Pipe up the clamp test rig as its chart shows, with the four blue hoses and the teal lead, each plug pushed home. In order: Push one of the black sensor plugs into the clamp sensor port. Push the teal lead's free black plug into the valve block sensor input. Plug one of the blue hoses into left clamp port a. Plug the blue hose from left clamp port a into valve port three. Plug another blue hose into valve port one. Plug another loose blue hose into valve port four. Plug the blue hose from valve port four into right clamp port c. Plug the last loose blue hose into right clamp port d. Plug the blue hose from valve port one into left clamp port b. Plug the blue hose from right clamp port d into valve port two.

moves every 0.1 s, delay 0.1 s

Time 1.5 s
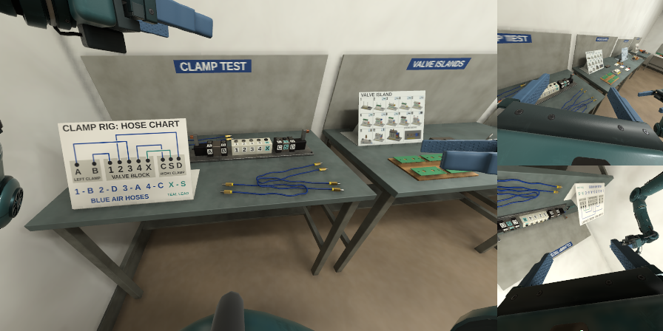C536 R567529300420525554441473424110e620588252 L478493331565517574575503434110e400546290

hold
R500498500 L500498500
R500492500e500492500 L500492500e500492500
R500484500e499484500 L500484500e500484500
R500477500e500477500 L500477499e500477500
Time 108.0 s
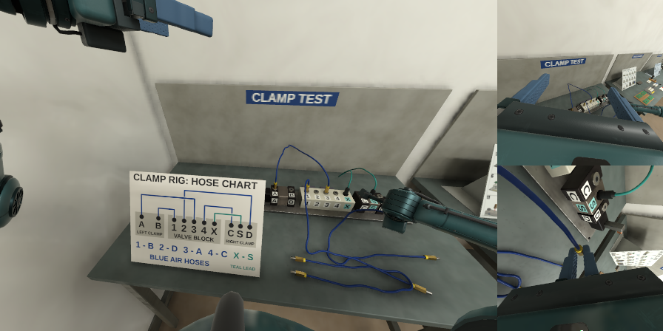C536 R622614340555572542542433561013e634557256 L478493331565517574575503434110e400546290

R459485520524514526500
R465486525522514527500
R471489533519514529500
R476492540517515530500
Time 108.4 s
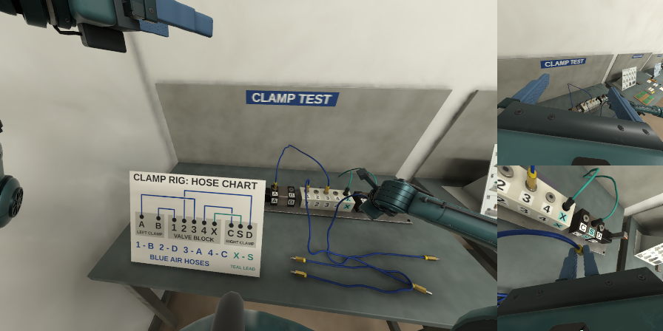C536 R606607348538573557575440527013e632560258 L478493331565517574575503434110e400546290

R480494545515515531500
R481495546512514531500
R484500541509513529500
R487505535506511525500
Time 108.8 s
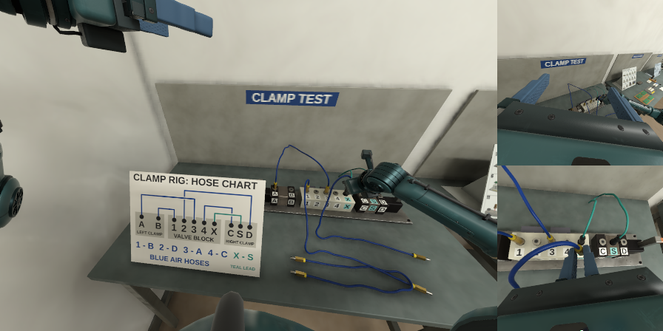C536 R597605367517574565597477500013e627570265 L478493331565517574575503434110e400546290

R491513524504507517500
R495518514502504510500
R498514505501502504500
R499506501
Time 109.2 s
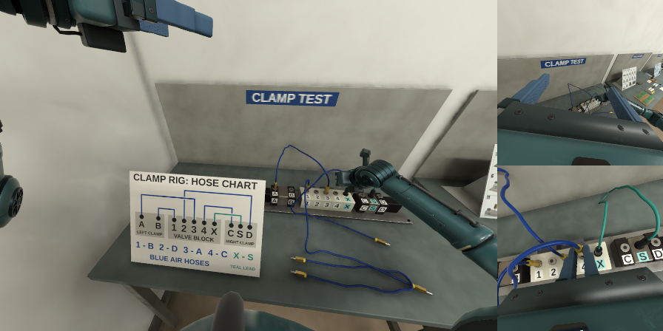C536 R594610375507574567599500490013e620578270 L478493331565517574575503434110e400546290

R500501500500500500500
hold
hold
hold
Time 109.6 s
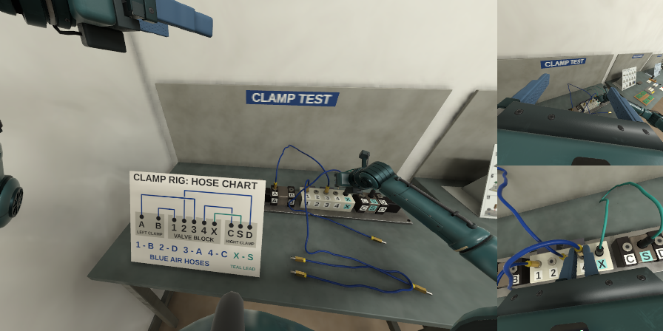C536 R594611376507574567599500490013e620578270 L478493331565517574575503434110e400546290

R500503500
R500506500
R499510500
R499512500
R499511500
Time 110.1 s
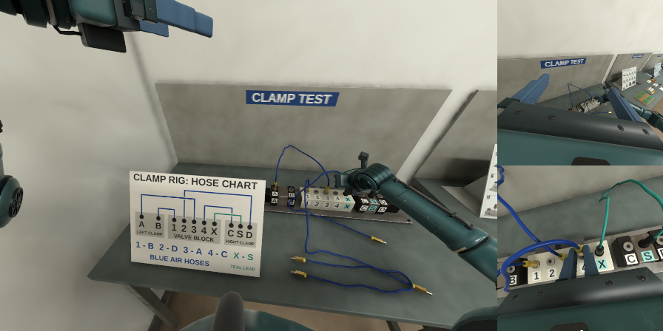C536 R594613376507574567599500490013e620579270 L478493331565517574575503434110e400546290

R500509500
R500508500
R500507500
hold
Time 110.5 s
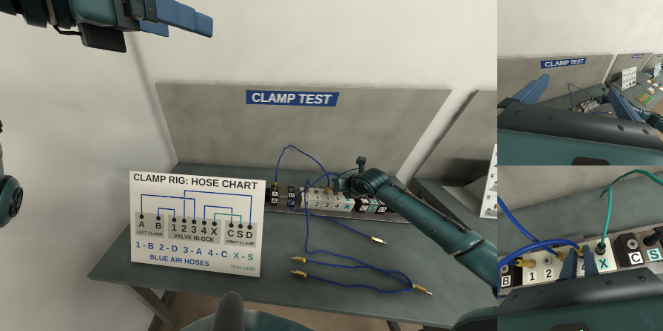C536 R594617376507574567599500490013e619581270 L478493331565517574575503434110e400546290

R500503499
hold
hold
R500505499
R500508499
